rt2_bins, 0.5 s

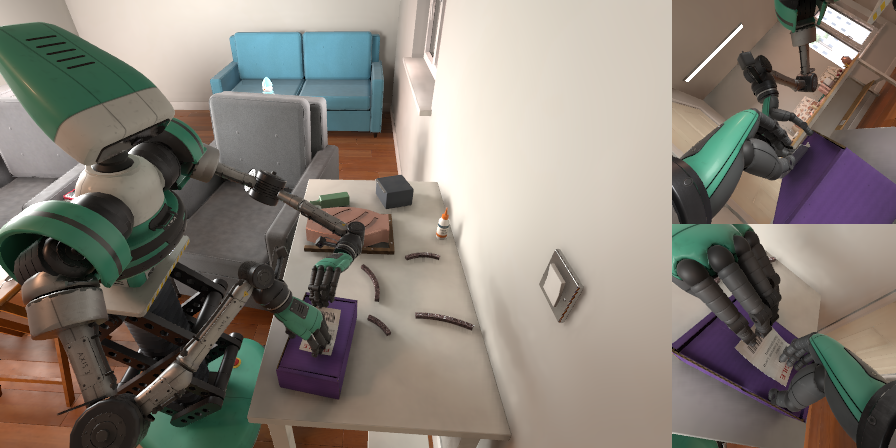R 449 -149 92, -12 3 -99, 98 -14 -12, 46, tips 15 17 125, 21 77 125, 4 78 125, -12 78 122, -27 80 109. L 476 -66 118, -10 -77 -62, 45 52 -72, 16, tips 15 -32 124, 21 -63 126, 3 -62 125, -12 -62 121, -27 -65 109. Base. Camera 567 -643 803, -7 79 -61, 100 7 -2

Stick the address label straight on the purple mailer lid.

0 128 128 128 128 128 128 123 128 128 128 128 128 128 128 127 128 128 128 128 128 128 128 130 135 129 128 128 128 215 128 128 128 128 128 128 128 128 128 128 128 128 128 128 128 128 128 128
